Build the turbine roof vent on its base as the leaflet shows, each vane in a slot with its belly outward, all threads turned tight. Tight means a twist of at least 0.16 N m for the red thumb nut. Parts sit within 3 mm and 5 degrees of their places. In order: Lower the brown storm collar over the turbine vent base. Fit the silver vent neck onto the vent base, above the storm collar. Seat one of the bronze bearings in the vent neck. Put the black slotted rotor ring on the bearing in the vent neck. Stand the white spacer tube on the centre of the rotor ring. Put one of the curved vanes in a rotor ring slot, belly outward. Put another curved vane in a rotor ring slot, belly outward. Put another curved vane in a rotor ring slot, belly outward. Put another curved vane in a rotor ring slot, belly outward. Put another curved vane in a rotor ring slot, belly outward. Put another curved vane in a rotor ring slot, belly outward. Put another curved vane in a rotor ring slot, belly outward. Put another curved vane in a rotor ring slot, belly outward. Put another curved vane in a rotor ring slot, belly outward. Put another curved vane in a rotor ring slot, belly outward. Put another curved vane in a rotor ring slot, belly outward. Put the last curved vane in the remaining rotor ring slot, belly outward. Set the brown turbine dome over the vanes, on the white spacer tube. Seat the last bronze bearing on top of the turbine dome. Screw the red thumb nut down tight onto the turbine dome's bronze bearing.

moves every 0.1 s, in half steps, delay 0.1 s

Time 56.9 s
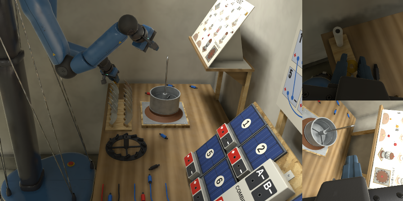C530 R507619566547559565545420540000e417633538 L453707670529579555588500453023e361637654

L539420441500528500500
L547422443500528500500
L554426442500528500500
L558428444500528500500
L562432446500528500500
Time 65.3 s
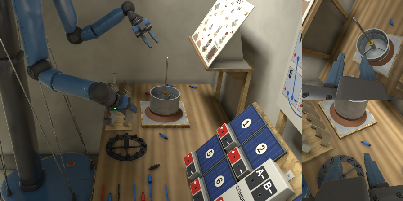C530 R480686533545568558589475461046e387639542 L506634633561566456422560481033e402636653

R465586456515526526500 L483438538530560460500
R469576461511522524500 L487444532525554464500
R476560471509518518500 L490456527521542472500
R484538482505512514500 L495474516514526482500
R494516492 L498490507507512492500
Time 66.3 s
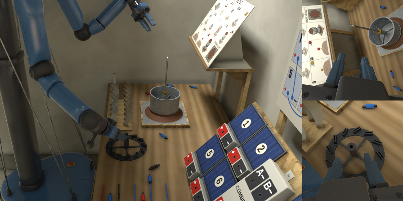C530 R472707523542571557581500441046e390639539 L502619642556559442450580534033e409633659

R516536525
R522542533
R525542534
R523538531 L500498500
R518532524
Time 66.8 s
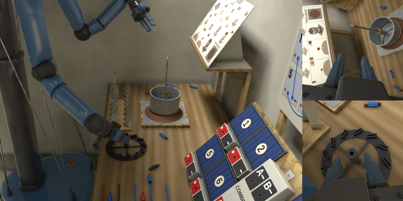C530 R477718531542571557581500441046e395638536 L502619642556559442450580534033e409633659

R511518514
hold
hold
hold
R500498500500500500460
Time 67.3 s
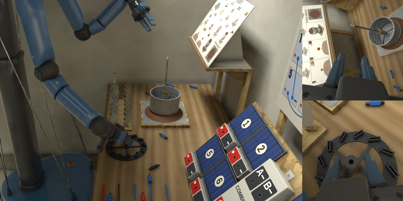C530 R479721533542571557581500441046e396638536 L502619642556559442450580534033e409633659

R500500500500500500460
R500500500500500500460
hold
hold
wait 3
R498500501500500500466
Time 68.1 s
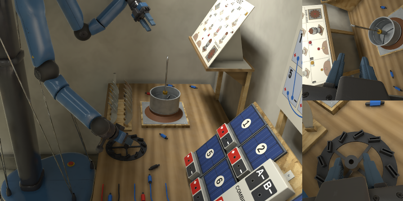C530 R479721533542571557581500441027e396638536 L502619642556559442450580534033e409633659

hold
R500496500
R501474502
R505448504
R517424512501500502500
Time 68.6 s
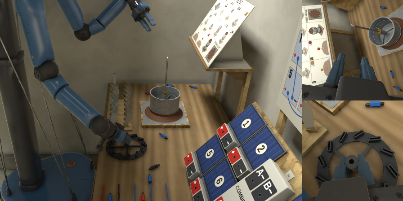C530 R479717533542571557581500441023e393638538 L503619642556559442450580534033e409633659

R531408522501500502500
R540404527500502503500
R540404527501502504500
R540404527501500504500
R540404527502500503500
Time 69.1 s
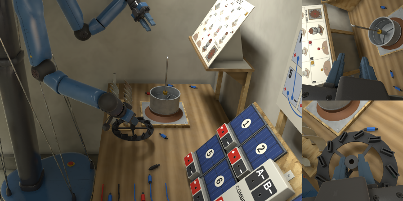C530 R488692539540573556580503440023e393639539 L502619642556559442450580534033e409633659

R539404529502502503500
R538406531500502503500
R537406537
R535408544501502502500
R531410552
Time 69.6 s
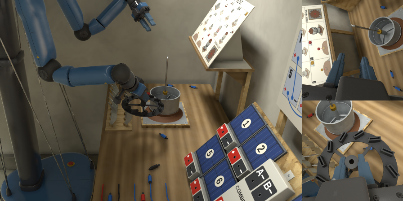C530 R499666548539574555579505438023e402637538 L502619642556559442450580534033e409633659

R527412557502500499500
R525416564502500496500
R522420571501502494500
R519424576501502494500
R516430578501502494500
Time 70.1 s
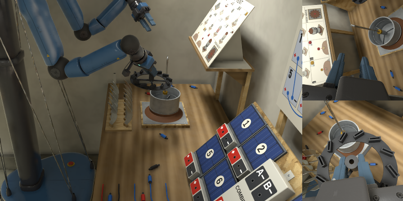C530 R506643566541573554577503437023e411635541 L502619642556559442450580534033e409633659

R518440581500500493500
R525452584501500494500
R534468582502500496500
R540484580
R544494577
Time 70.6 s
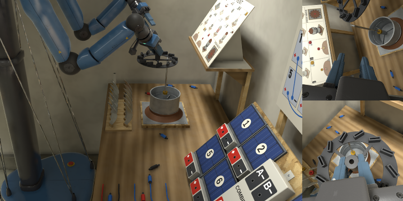C530 R514630589545571554577500436023e422631548 L502619642556559442450580534033e409633659

R544500572
R538504564
R531508552
R519510529
R506510508
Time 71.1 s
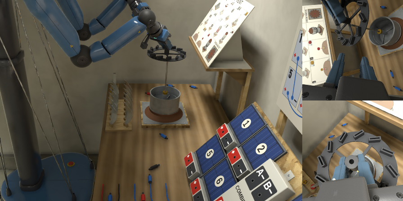C530 R524631607545571555577500436023e430627555 L503619642556559442450580534033e409633659

R500506500
hold
hold
hold
R499502498
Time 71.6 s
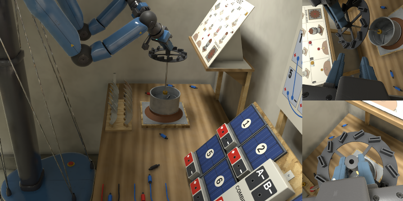C530 R524633607545571555577500436023e429627555 L502619642556559442450580534033e409633659

R499504498
R499508498
R499514498
R499510498
hold
